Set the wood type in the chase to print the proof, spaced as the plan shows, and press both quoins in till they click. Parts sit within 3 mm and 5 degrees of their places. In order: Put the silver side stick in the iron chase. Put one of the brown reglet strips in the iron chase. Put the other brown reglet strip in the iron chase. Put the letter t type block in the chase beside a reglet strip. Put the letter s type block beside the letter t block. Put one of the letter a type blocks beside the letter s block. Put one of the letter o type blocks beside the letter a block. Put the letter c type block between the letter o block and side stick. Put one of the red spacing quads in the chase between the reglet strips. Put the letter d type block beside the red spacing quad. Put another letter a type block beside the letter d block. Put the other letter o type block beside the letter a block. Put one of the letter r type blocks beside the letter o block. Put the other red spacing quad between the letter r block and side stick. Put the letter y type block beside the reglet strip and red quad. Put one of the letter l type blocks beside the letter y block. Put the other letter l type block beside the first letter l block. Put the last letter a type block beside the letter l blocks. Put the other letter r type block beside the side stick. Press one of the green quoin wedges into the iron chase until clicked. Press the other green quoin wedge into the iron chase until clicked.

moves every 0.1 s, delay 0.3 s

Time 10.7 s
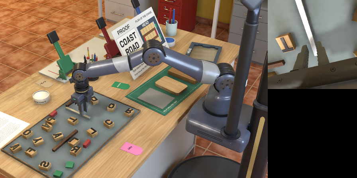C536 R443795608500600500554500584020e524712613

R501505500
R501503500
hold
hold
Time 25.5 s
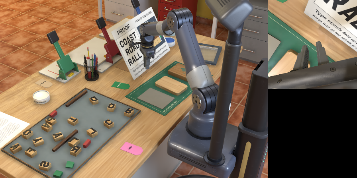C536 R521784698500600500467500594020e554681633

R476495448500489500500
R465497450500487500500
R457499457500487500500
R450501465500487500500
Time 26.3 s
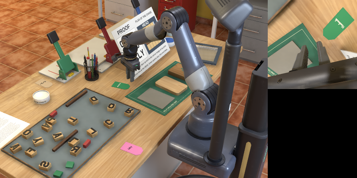C536 R492782662500600501439499579026e543674615

R439505493500489501500
R440505497500490501500
R440506499500491500500
R447506500500492500500
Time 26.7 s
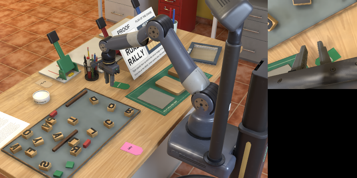C536 R462785657500600500425500566026e527685615

R457504502500493501500
R471501502500496501500
R482501501500497501500
R492500501
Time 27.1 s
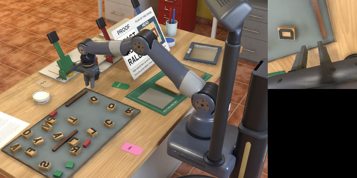C536 R442787656501600500418500557026e513704617

hold
hold
hold
hold
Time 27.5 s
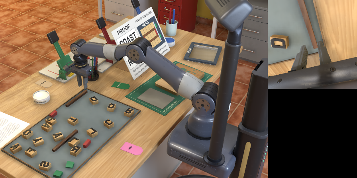C536 R437788657500600500417500555026e510710617

hold
R501499501
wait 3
R499503497500500500496
R497506495
R496508494
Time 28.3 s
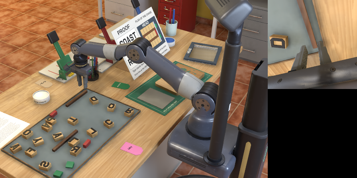C536 R437788657500600500417500555026e510710618

R497508496
R499510497
R500511499
R500510500
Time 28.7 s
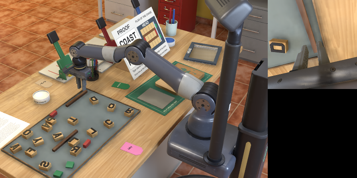C536 R435791655500600500417500555022e508713617

R501509500
R501509500
R501508500
R501505500
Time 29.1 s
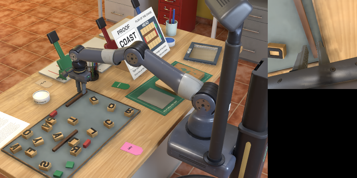C536 R435796655500600500417500555022e507715617

R501502500
R501501500
hold
R501499500500500500486
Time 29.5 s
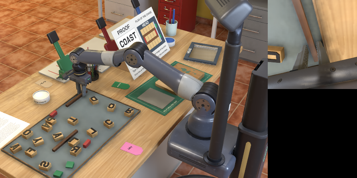C536 R435799655500600500417500555022e507716617

hold
hold
hold
hold
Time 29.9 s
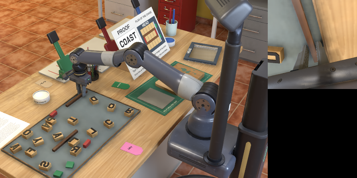C536 R435799655500600500417500555013e507716617

hold
R501493500500500500504
R502486500
R503480500
R506477500
R518477501
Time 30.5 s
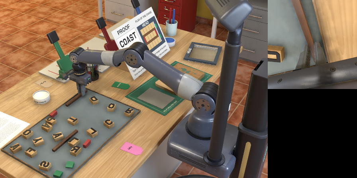C536 R435796655500600500417500555013e507715617

R532482503500499500500
R547486504500498500500
R557490505
R561492505500498500500
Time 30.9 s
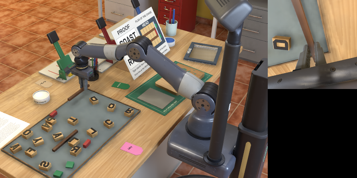C536 R445787656500600500416500554013e513703616

R563493505
R563493505499498499500
R563493506499498499500
R562493508500498499500
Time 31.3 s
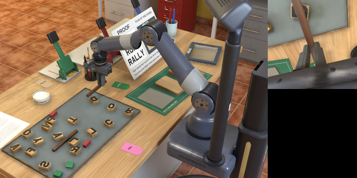C536 R467784658499600500415499552013e529684615

R561494511500497499500
R559495517
R557496524500498500500
R555498530500497500500
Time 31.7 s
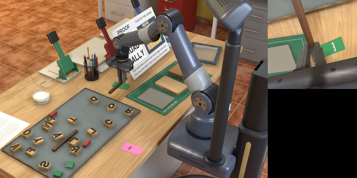C536 R495781662500600500413500549013e545673614

R551499535500497499500
R547500540501498499500
R544501544501498499500
R539502548500498500500
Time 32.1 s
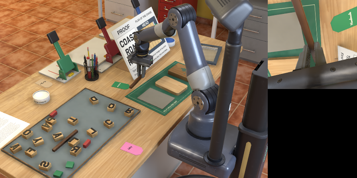C536 R521780677500600499411500545013e556670619

R534503550500498500500
R531504552501497500500
R529504554
R523504548500498499500
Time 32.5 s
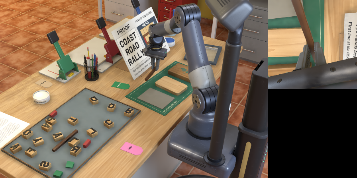C536 R535781695500600499410500543013e562675630

R517503539
R510502527501499500500
R506501517
R502500507
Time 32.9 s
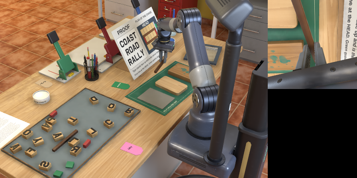C536 R546783716501600499408501540013e566686643

hold
hold
hold
hold
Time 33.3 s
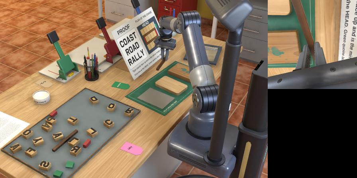C536 R547784721500600500408500540013e566689646

hold
R499499498
hold
R500499499
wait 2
B500496500
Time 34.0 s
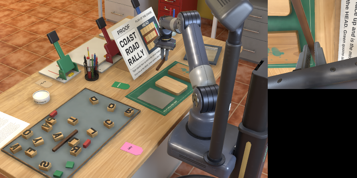C536 R547784721500600500408500540013e566689646

B500486500
B501472500
B501458500
B501448500
B501443500
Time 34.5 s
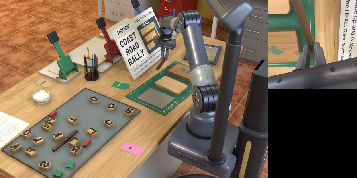C536 R550784725500600500408500540013e569689651

B501441501
B501444501
B501452500
B501463500
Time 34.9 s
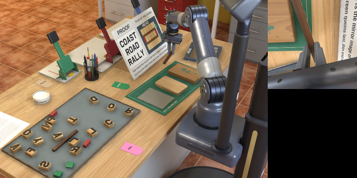C536 R561784743500600500408500540013e582689672

B501475500
hold
hold
hold
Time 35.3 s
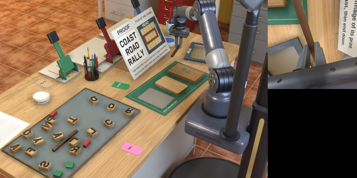C536 R572784760500600500408500539013e591689686

hold
hold
hold
hold
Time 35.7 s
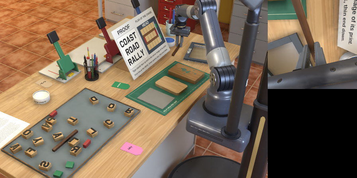C536 R572784760500600500408500539013e591689686

R505498502
R511496505
R520495510500499500500
R528495515500498500500
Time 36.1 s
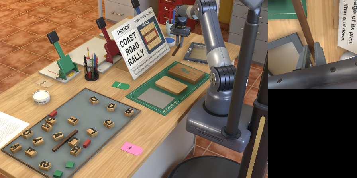C536 R573784761500600500408500539013e592689686

R538497521500498500500
R544500525500498500500
R546506526501498500500
R545511525501498500500
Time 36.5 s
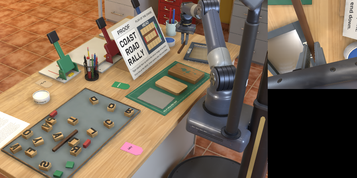C536 R585782768500600500407500537013e598693690

R538513521
R529513516500499499500
R520510510500499499500
R512506506501499500500
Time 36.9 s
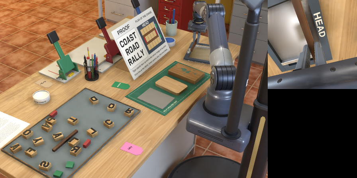C536 R604786779500600500406500535013e607703698

R505502502
hold
hold
hold
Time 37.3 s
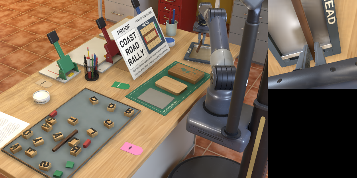C536 R610790783500600500406500533013e610709700

hold
R499500493
R498502488499500500500
R498503486
R498504489
R499504493
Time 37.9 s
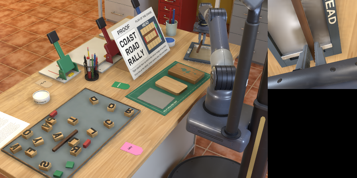C536 R610790781500600500406500534013e609706699

R499505496
R500506498
R500507499
R500510499
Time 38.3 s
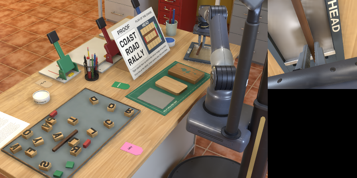C536 R609793777500600499406500534013e609704698

R500511499
R500509499
R500506499
R499504498
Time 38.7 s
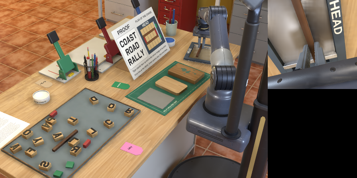C536 R609797777500600499406500534013e609706699

R499503498
hold
hold
hold
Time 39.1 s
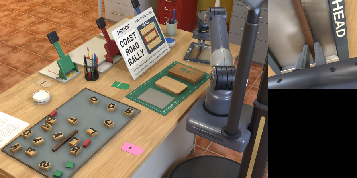C536 R609800777500600499406500534013e609706699

R500499498500500500510
R500499498500500500505
hold
hold
hold
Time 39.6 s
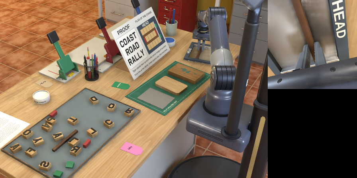C536 R609800776500600499406500534018e609706699

hold
R500493500
R499487499
R496481494
R491478488
R480479478500501500500
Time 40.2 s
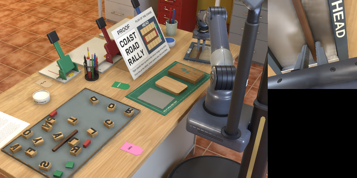C536 R609797776500600500406500534018e609705698

R470484467
R463489458500502500500
R460491454500502500503
R459493453500502500500
